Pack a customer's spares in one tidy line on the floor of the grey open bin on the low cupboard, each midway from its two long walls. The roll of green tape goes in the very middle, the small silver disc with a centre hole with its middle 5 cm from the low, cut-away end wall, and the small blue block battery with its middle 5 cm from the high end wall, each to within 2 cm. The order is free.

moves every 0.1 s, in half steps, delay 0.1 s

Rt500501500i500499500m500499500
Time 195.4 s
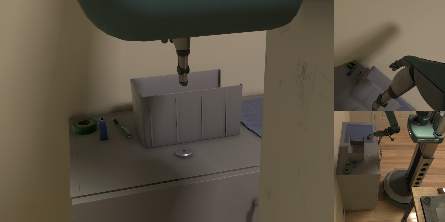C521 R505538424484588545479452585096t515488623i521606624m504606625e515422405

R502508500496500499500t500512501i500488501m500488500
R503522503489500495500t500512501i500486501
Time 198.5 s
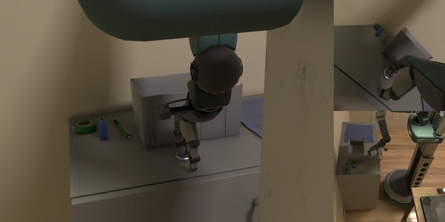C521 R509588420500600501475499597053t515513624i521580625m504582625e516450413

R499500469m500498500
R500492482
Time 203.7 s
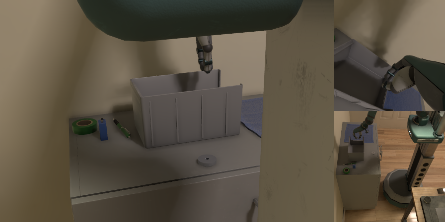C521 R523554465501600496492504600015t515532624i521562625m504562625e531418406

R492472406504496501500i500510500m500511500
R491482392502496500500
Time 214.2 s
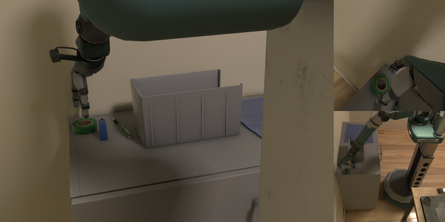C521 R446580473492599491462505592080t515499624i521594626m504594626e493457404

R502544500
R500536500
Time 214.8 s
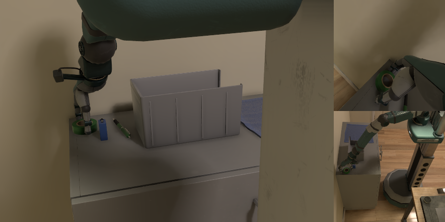C521 R446590473492599491462505592079t515499624i521594626m504594626e493468404

Rm500501500
Rt500506500i500495500m500494500
Rt500512500i500489500m500488500
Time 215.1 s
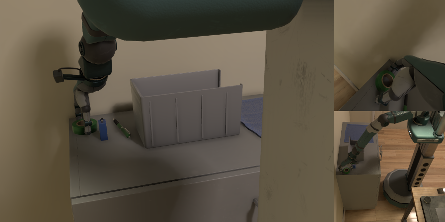C521 R446590473492599492462505592079t515500624i521594626m504594626e493469404

Rt500512500i500489500m500488500
Rt500511500i500489500m500488500
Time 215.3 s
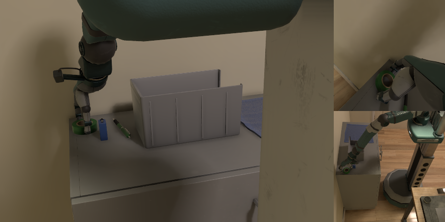C521 R446590473492599492462505592063t515508624i521586626m504585626e493469404

Rt500510500i500489500m500488500
Rt500501500i500500499m500499500
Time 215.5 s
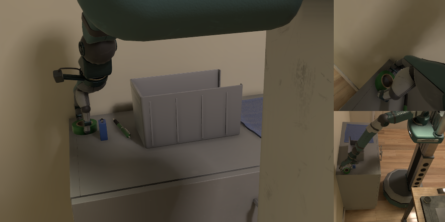C521 R446590473492599492462505592056t515510625i521581626m504581626e493469404

Rt500507500i500499500m500500499
Rt501513499i500496499m500499498
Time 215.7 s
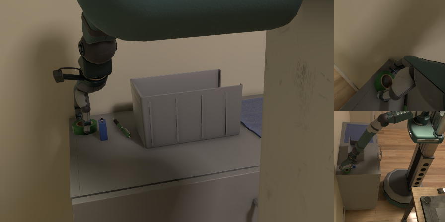C521 R446590473492599492462505592057t515509625i521581625m504581626e493468404

R500496500t501514499i499493500m500496499
R500476500t501514499i499491499m500494499
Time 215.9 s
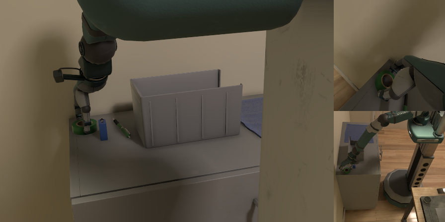C521 R446590473492599492462505592055t515511625i521582625m504582625e493469404

R500452500m500493499
R500422500
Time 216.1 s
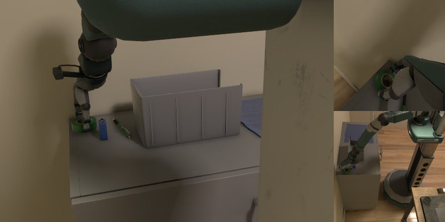C521 R446587473492599492462505592055t515511625i521581625m504581625e493467404

R504402499
R515392497500502500500
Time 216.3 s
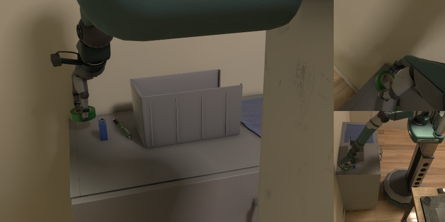C521 R446578473492599492462504592055t515511625i521581625m504581625e493459404

R532396495498504500500
R557412492498508500500
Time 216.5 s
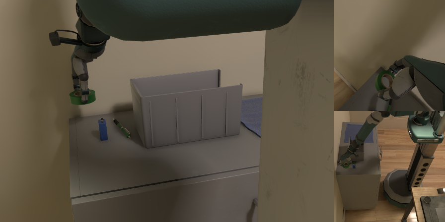C521 R448567473492599492463504593055t515511625i521581625m504581625e494448404

R580430491498512500500
R599454489498516500500t500514498
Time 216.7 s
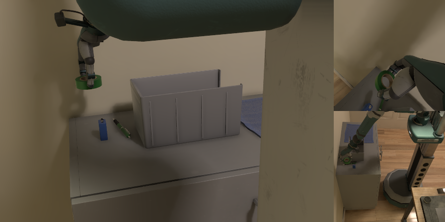C521 R455558472492599492466504594055t515511625i521581625m504581625e496437403

R607468489498516500500
R609478487498518500500
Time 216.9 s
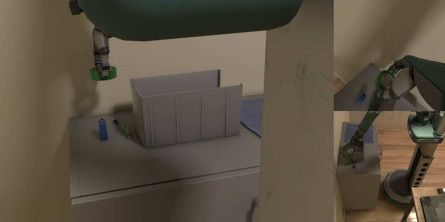C521 R465554471491599492472505596055t515511624i521581625m504581625e501429403

R611482488498518500500
R613490488498518500500
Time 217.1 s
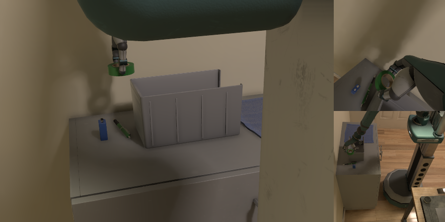C521 R476552469490599493478505597055t515511624i521581625m504581625e506424403

R615496491498520500500
R613506488498520500500
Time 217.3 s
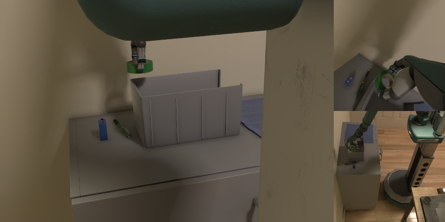C521 R487551468490599493485505599055t515511624i521581625m504581625e512421403

R607514489498520500500
R590520491498516500500
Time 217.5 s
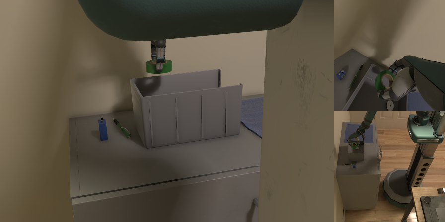C521 R498552467490599493492506600055t515511624i521581625m504581625e517419404

R567518494500512500500
R540512497
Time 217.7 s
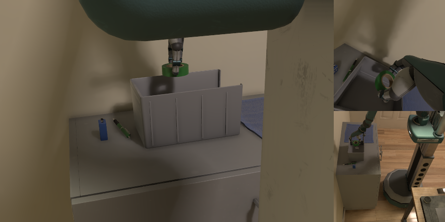C521 R506554466489599494498506600055t515511624i521581625m504581625e522419405

R516504500500502500500
hold
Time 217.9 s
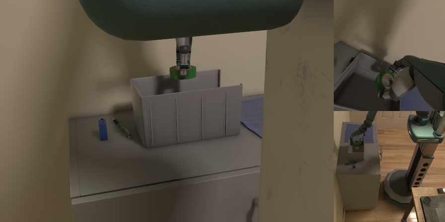C521 R509555466489599494500506600055t515511624i521581625m504581625e524420406

hold
hold
R500500500500500500500t499514499
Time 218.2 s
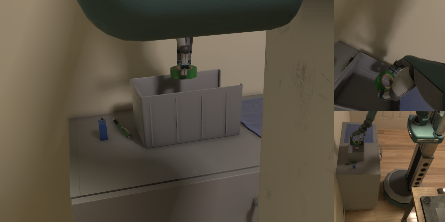C521 R510555466489599494500506600055t515511624i521581625m504581625e524420406

R500516500
R500544500
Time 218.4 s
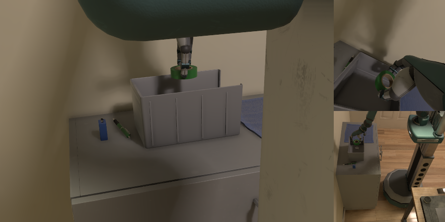C521 R510555466489599494500506600055t514511624i521581625m504581625e524420406

R500574500
R502596500
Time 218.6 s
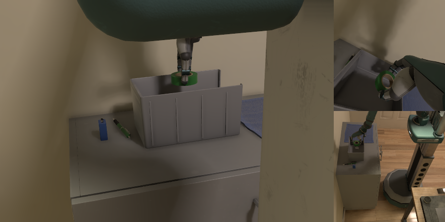C521 R510561466489599494500506600055t514511624i521581625m504581625e524423408

R502606500
R502606500
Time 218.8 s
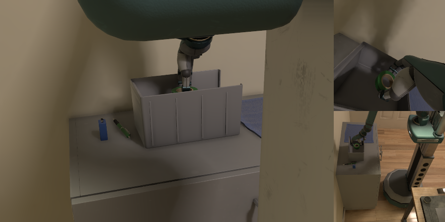C521 R510571466489599494500506600055t514511624i521581625m504581625e524432411

R500588500
R500562500
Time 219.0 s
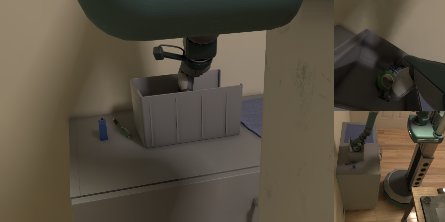C521 R510582466489599494500506600055t514511624i521581625m504581625e523442413

R500536500
R502516500
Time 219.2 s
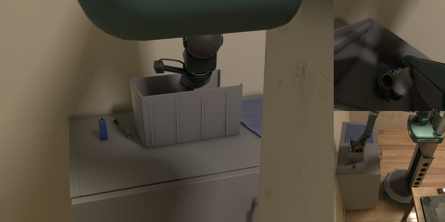C521 R510587466489599494500506600055t514511624i521581625m504581625e523449414

hold
hold
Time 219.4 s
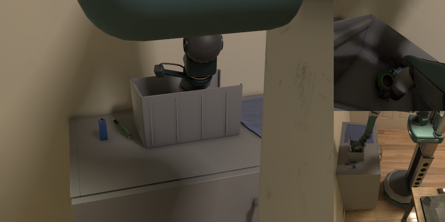C521 R510589466489599494500506600055t514511624i521581625m504581625e523451415

Rt502514499
Rt501507500i500496500m500497500
R500498500t499500500i500499500m500499500
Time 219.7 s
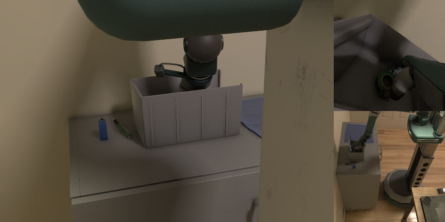C521 R510589466489599494500506600055t514511624i521581625m504581625e523451415

R500496500t499498500i500502500m500502500
Rt500496500i500504500m500504500
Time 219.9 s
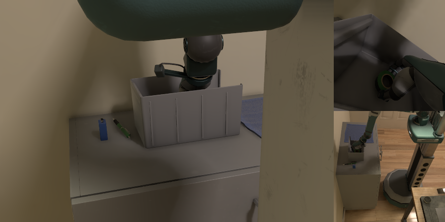C521 R510589466489599494500506600056t514510624i521581625m504581626e523451415

R500482500t501494500i500508500m500509500
R500458498t501495500m500507500
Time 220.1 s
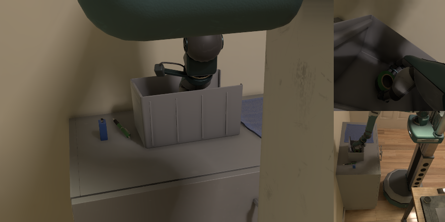C521 R510588466489599494500506600060t514508624i521583625m504583626e523450415

R500428498t501498500
R500406500
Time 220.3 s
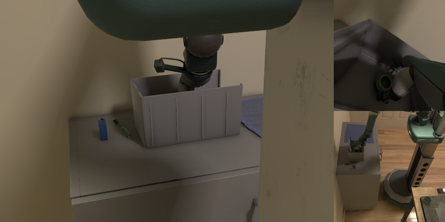C521 R510584466489599494500506600069t514504624i521588625m504589626e523447414

R492396498500498500500
R480394496500496500500
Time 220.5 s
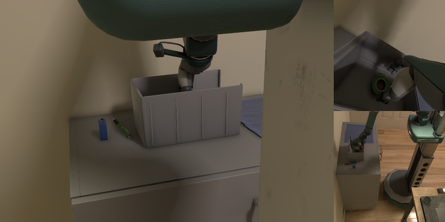C521 R510575466489599494500506600071t515504624i521589625m504590626e524438413

R461404493500492500500
R437418490500488500500
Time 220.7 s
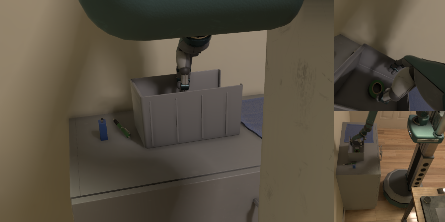C521 R508564466489599495499505600071t515504624i521589625m504590626e523428409

R414438489502484500500
R401460486502480500500
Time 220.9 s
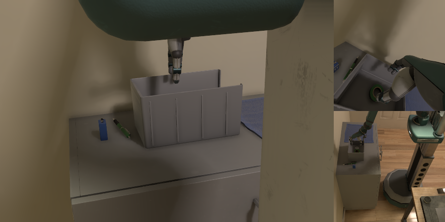C521 R503555465489599495495505600071t515504624i521589625m504590626e520420406

R393480484504480501500
R391498484503480503500
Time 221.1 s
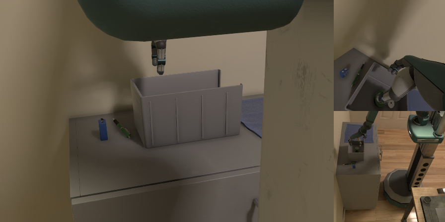C521 R493551464490599495488504599071t515504624i521589625m504590626e516417403

R395522485502482502500
R405548487502482502500
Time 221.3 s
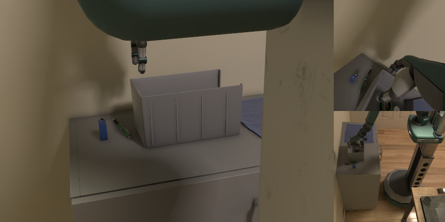C521 R482550462489599495480502598071t515504624i521589625m504590626e510418401

R419570488503486503500
R435586490503488503500
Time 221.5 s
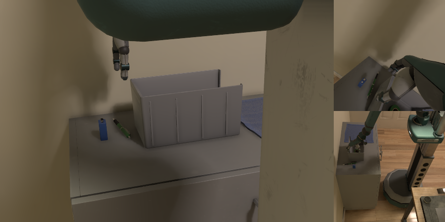C521 R472554461489599495474502597071t515504624i521589625m504590626e505422402

R451584491502492502500
R467570493502494502500
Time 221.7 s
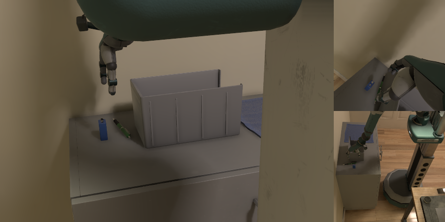C521 R465563460489599496470501595071t515504624i521589625m504590626e500430403

R479546495
R490520498
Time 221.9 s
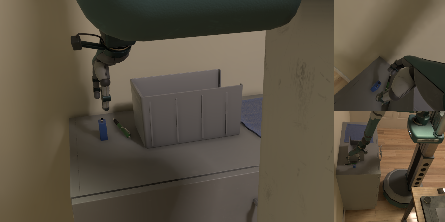C521 R462570459489599495468501595071t515504624i521589625m504590626e497438404

R498504500500500500500
hold
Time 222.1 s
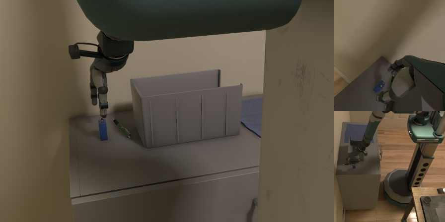C521 R460573459488599496467500595071t515504624i521589625m504590626e496440404

hold
R500512500t500510500i500490500m500489500
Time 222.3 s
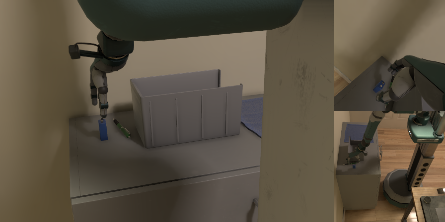C521 R460573459488599496467500595071t515504624i521589625m504590626e496440404

R500524500t501504500i500497500m500499499
R500532500t500503500i500497500m500497500
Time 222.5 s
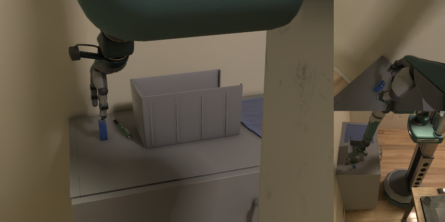C521 R460575459488599496467500595061t515509625i521584625m504584626e496441404

R500532502t500504500i500495500m500495500
R500532500t500504500i500495500m500495500
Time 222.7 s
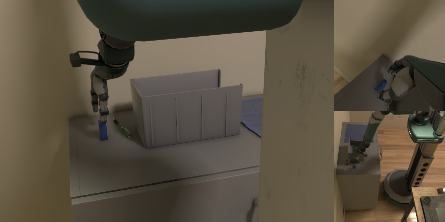C521 R460578459488599496467500595060t515509625i521584625m504585625e496444405

R500530500t500504500i500496500m500496500
R500530498t500503500i500498500
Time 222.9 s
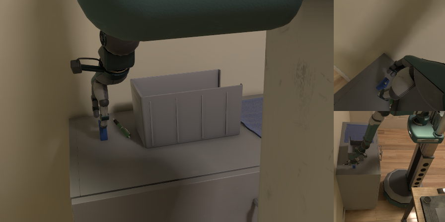C521 R460581459488599496467500595053t515513625i521580625m504581625e496447405

R500526500t500508499i500494499m500497499
R502516500t500502500i500498500m500499500
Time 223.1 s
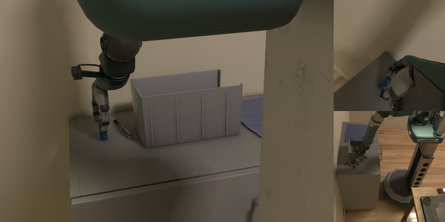C521 R460584459488599495467500595050t515515624i521579625m504580625e496450405

Rt500499500i500502500
hold
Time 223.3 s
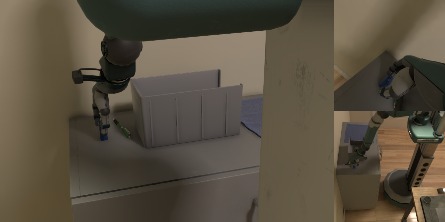C521 R460585459488599496467500595045t515517624i521576625m504579625e496452405

Rt500498500
Rt500505500i500495500m500495500
Rt500505500i500495500
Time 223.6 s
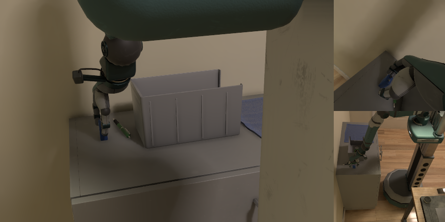C521 R460585459488599496467500595049t515515624i521579625m504579625e496452405

Rt500505500i500495500m500495500
Rt500504500i500495500m500495500
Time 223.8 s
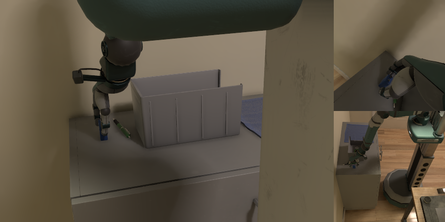C521 R460585459488599496467500595042t515519624i521575625m504575625e496452405

Rt500504500m500495500
Rt500504500i500496500m500495500
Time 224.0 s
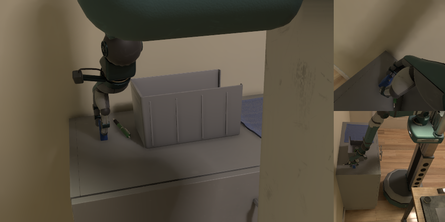C521 R460585459488599496467500595037t515521624i521573625m504573625e496452405

Rt500504500i500496500m500495500
Rt500504500i500496500m500495500
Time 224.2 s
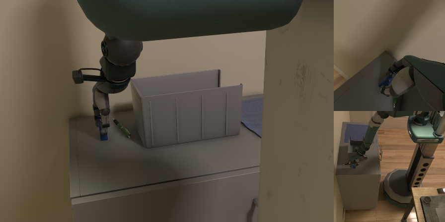C521 R460585459488599496467500595031t515523624i521570625m504569625e496452405

Rt500504500i500496500m500495500
Rt500504500i500495500m500495500
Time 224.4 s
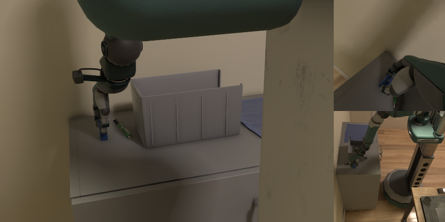C521 R460585459488599496467500595026t515526624i521567625m504566625e496452405

Rt500501500i500499500m500499500
Rt500505498i500498499m500499499
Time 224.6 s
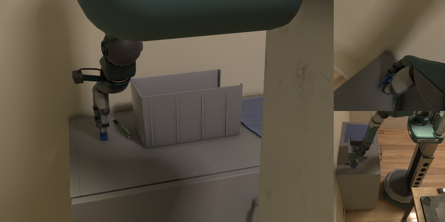C521 R460585459488599496467500595024t515526625i521566626m504564626e496452405

Rt501510497i500496498m500498498
Rt501511497i500494498m501497498
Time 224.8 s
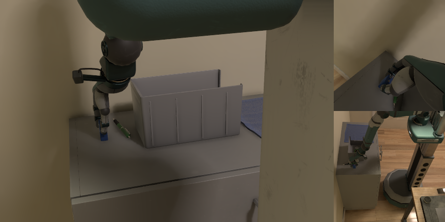C521 R460585459488599496467500595024t515526625i521566625m504564626e496452405

R500498500
R502480500m500496499
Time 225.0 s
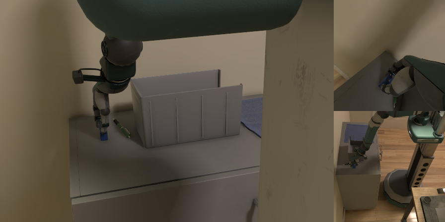C521 R460586459488599496467500595022t516528624i521566625m504564625e496452405

R504460501
R512432503500502500500
